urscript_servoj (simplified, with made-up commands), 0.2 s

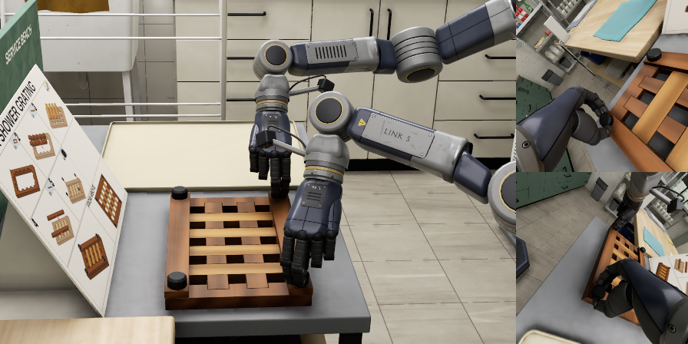R joints 23 63 -56 40 84 -81 -80, 607 -150 929, 0 0 -100, 8 100 0, 24, tips 15 27 124, 24 66 125, 7 67 125, -10 40 65, -21 39 59. L joints 3 54 -49 57 1 -104 96, 606 154 933, 0 0 -100, -39 -92 0, 24, tips 15 -27 124, 24 -67 125, 7 -66 125, -10 -40 65, -21 -39 59. Torso joints 656. Base. Camera 759 1162 1545, -8 -91 -41, -100 8 2
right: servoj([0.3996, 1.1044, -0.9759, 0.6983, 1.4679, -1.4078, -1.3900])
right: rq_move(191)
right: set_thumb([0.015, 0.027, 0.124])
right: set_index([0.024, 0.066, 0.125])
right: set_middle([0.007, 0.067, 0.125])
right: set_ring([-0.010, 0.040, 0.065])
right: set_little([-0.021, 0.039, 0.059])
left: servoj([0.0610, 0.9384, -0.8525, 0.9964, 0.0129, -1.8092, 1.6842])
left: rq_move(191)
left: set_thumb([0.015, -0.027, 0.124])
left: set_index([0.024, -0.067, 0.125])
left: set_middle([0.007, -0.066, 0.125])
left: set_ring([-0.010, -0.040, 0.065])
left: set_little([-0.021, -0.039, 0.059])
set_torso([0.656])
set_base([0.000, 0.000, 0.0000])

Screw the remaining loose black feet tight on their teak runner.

right: servoj([0.5005, 1.0346, -1.0283, 0.9038, 1.3867, -1.2671, -1.0898])
right: rq_move(233)
right: set_thumb([0.016, 0.037, 0.121])
right: set_index([0.023, 0.061, 0.124])
right: set_middle([0.007, 0.063, 0.123])
right: set_ring([-0.010, 0.040, 0.062])
right: set_little([-0.020, 0.040, 0.056])
left: servoj([0.1775, 0.8825, -0.9384, 1.1556, 0.0310, -1.7089, 1.5000])
left: rq_move(233)
left: set_thumb([0.016, -0.036, 0.121])
left: set_index([0.023, -0.062, 0.124])
left: set_middle([0.007, -0.061, 0.124])
left: set_ring([-0.010, -0.040, 0.062])
left: set_little([-0.020, -0.039, 0.057])
set_torso([0.658])
set_base([0.000, 0.000, -0.0001])
